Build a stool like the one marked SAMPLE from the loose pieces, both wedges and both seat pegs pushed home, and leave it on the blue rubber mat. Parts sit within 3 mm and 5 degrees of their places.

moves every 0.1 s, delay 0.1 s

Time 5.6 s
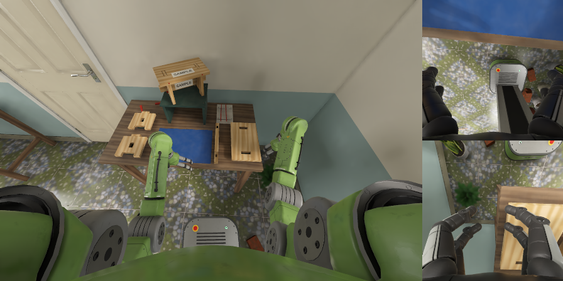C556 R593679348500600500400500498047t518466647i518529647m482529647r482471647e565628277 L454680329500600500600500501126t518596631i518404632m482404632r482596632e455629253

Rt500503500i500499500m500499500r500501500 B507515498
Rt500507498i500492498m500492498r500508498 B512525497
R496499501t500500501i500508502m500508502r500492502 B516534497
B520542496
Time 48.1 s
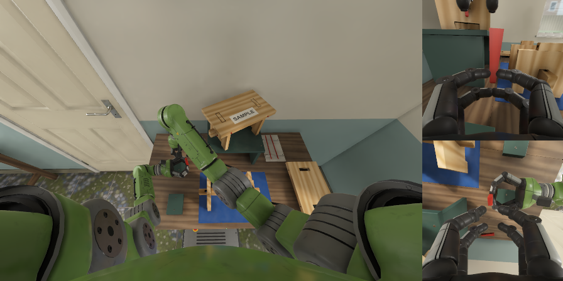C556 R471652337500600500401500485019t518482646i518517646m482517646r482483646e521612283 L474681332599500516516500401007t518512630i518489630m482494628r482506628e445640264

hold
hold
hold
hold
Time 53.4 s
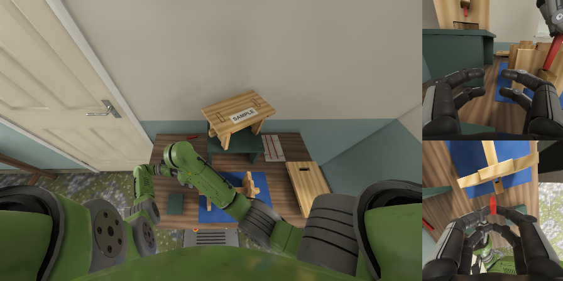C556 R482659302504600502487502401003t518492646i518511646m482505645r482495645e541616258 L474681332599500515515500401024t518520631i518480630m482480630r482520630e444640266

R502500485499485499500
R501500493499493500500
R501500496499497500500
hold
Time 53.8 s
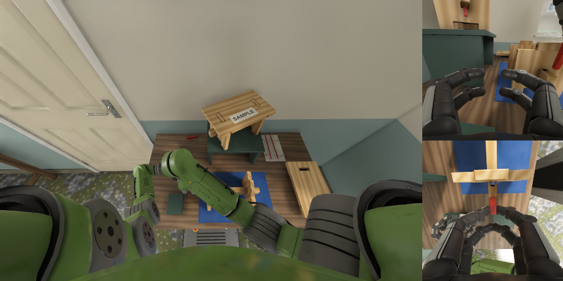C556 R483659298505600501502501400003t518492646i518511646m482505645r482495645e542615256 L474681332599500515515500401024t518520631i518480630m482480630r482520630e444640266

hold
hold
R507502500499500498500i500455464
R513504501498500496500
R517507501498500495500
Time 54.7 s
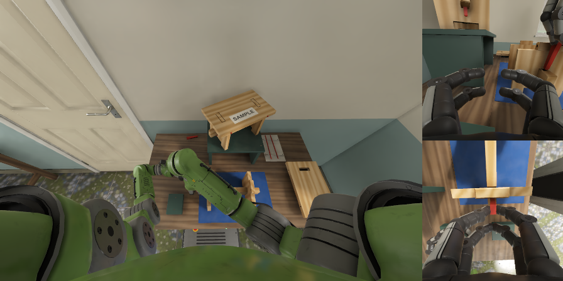C556 R490665298512599497502497400003t518492646i518511646m482505645r482495645e544616255 L474681332599500515515500401024t518520631i518480630m482480630r482520630e444640266

R503516500500500501500
R504517499500500502500
R504517499501500503500
R504516499501500503500
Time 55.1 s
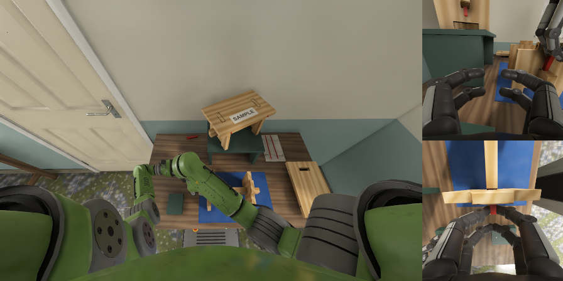C556 R491672299510599497502497400003t518492646i518511646m482505645r482495645e546620254 L474681332599500515515500401024t518520631i518480630m482480630r482520630e445640266

R504514499500500503500
R503512499
R503510499500500502500
R502507499
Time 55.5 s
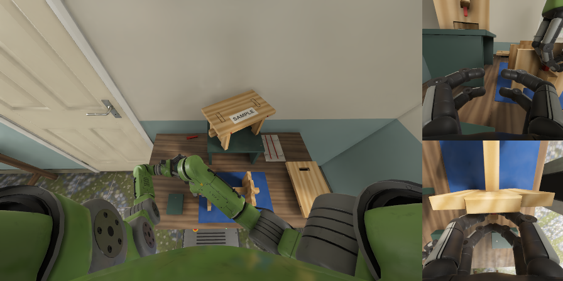C556 R492677299507600497502497400003t518492646i518511646m482505645r482495645e548624253 L474681332599500515515500401024t518520631i518480630m482480630r482520630e444640266

R502505499
hold
hold
hold
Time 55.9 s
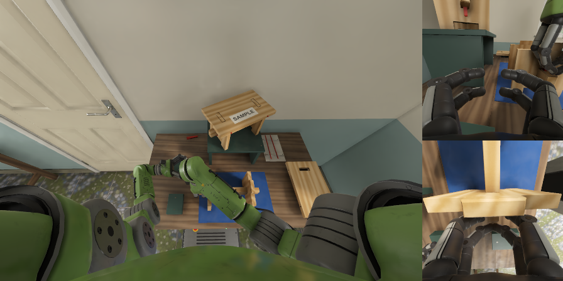C556 R492678299506600497502497400003t518492646i518511646m482505645r482495645e549624252 L474681332599500515515500401024t518520631i518480630m482480630r482520630e445640266

Rt500517492i500473486m500477487r500523487
Rt501500500i500499500m500499500r500501500
Rt500499500i500501500m500501500r500499500
Rt500499500i500501500m500501500r500499500
Rt500499499i500501499m500501499r500499499
Rt500498499i500502499m500502499r500498499
Rt500493500i500506500m500508500r500492500
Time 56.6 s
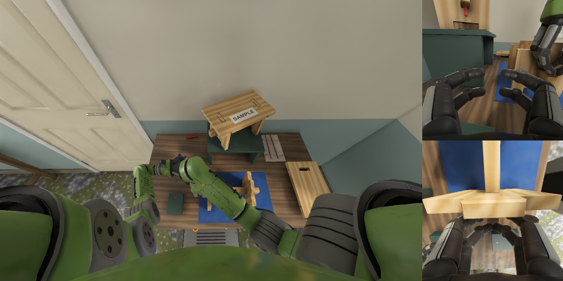C556 R493678299506600497502497400009t519489646i518514646m482507645r482493645e549624252 L474681332599500515515500401024t518520631i518480630m482480630r482520630e444640266

R500498499i500506500m500509501r500491501
R500494499t500496501i500503501 L501499501504502502500
R499488499i500500501m500504501r500496501 L502499503509504504500
R498475499 L504498507517507508500
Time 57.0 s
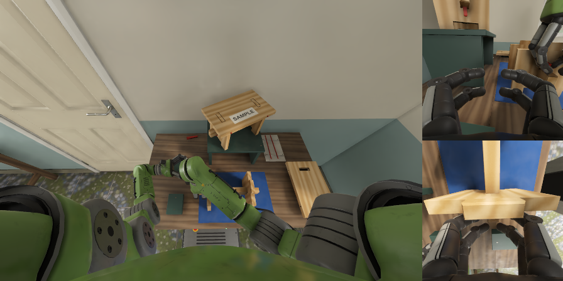C556 R492678299506600498502497400020t519483646i518519646m482515646r482485646e548624252 L474681332599501514514502401024t518520631i518480630m482480630r482520630e444640266

R497463500500501500500 L507498510524510512500
R499457501500505501500m500501500 L507496512529513514500
R502459503499512502500r500499500 L508497512531514515500
R508471507497521504500 L508497512531514515500
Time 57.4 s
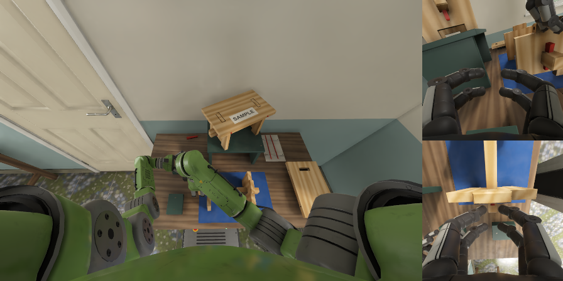C556 R492665299505600498499498400019t519483647i518518647m482517646r482483646e547618253 L476681336599512502498533406024t518520631i518480630m482480630r482520630e444639271

R513483509496530505500 L508497512531514515500
R516492510496534506500 L508496511531513515500
R517495511497536506500 L508496511531513515500
R517496511497536506500e507507496 L508497511531513515500
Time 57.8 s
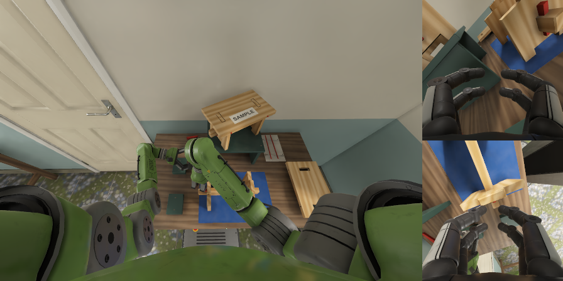C556 R495656302496600493463492408019t519483647i518518647m482517646r482483646e549617253 L479680341594534493471567432024t518520631i518480630m482480630r482520630e445638275

R517496510496536506500e508504494 L508497511531514515500e505504498
R517495510496536506500e508502493 L507499512530516514500e505501498
R517495511496536506500e504500496 L506501515529518513500e505498508
R516496510497535506500 L504506518527521513500
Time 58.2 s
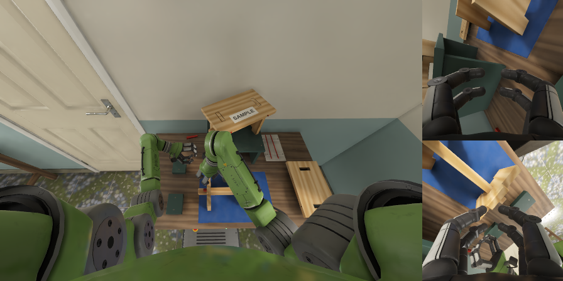C556 R502653308482598493419481444019t519483647i518518647m482517646r482483646e552618250 L482679347582558495443579480024t518520631i518480630m482480630r482520630e449637276

R514497509497532505500 L502509521525523513500
R511497507498524504500 L502510521524524513500
R507498505498516503500 L502510521525524514500
R503499501499508501500 L502510520525524514500
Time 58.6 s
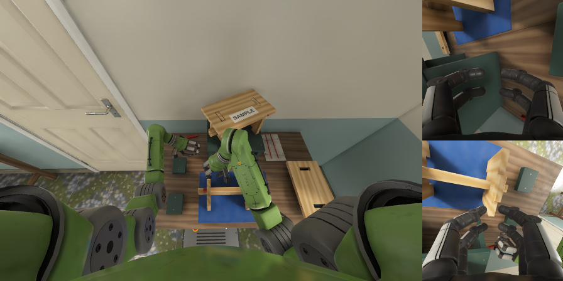C556 R507651311474596498406474478019t519483647i518518647m482517646r482483646e554621248 L482683354570571494431569522024t518520631i518480630m482480630r482520630e450635282

L501510520525524514500
L501510520525525513500
L502510520525525513500
L502510520524524513500
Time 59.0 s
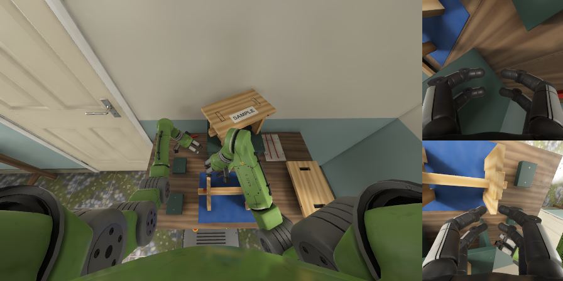C556 R508651312473596499405473486019t519483647i518518647m482517646r482483646e554622248 L483688364552586500439537571024t518520631i518480630m482480630r482520630e454634287

L502511520524524514500
L501511519525524513500
L501510517523522512500
L500507512517516509500
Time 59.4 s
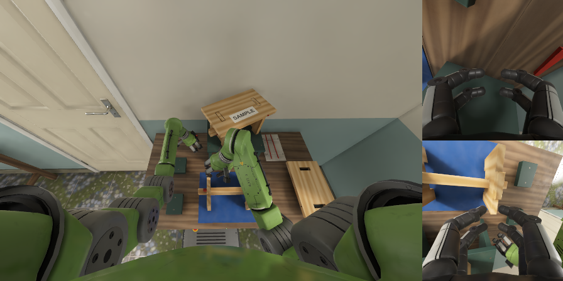C556 R508651312473596499405473485019t519483647i518518647m482517646r482483646e554622248 L483693373538591515465499594024t518520631i518480630m482480630r482520630e456635287

L501504507511510506500
L500502502506505503500
L500501500
hold
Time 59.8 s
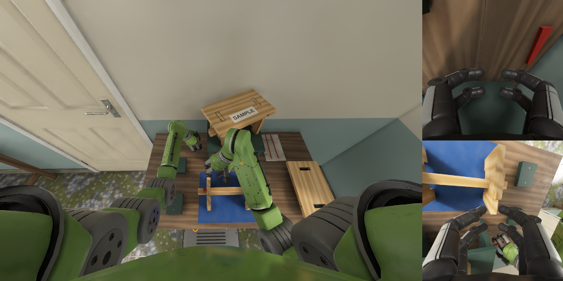C556 R508651312473596499405473485019t519483647i518518647m482517646r482483646e554622248 L483695377534592522479485597024t518520631i518480630m482480630r482520630e457636286

hold
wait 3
L499500499
R499500499
hold
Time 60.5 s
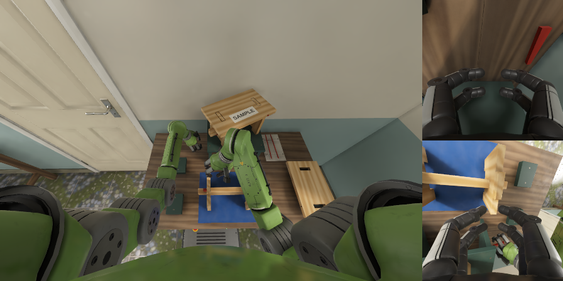C556 R508651312473596499405473485019t519483647i518518647m482517646r482483646e554622248 L483695377534591523479484596024t518520631i518480630m482480630r482520630e457636285

hold
hold
B502504500
B508514500
